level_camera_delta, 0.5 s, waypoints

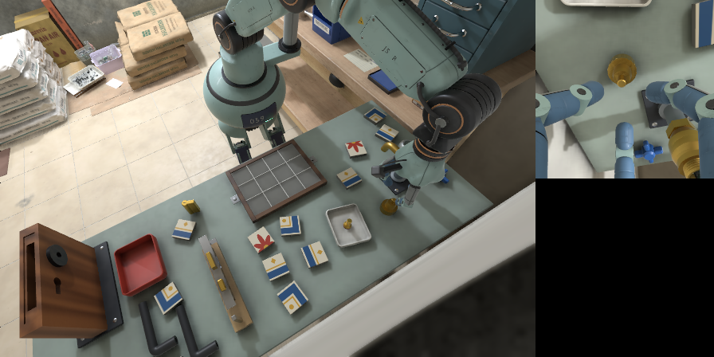R 259 545 291, 0 100 0, 28 0 96, 42, tips 0 -29 146, 25 15 146, -25 14 146. Base. Camera 642, -7 85 53, 100 9 0

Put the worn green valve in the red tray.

R535422568500434500503t500498501i502500501m499500500 B500500500
